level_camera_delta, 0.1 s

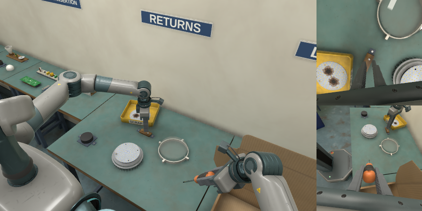R 151 696 461, -39 82 42, 74 0 68, 32. L -77 915 926, 0 100 0, 1 0 -100, 19. Base. Camera 968, -1 63 78, 100 1 0

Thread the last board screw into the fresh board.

R500500500500500500468 L504508500500500500500 B500500500
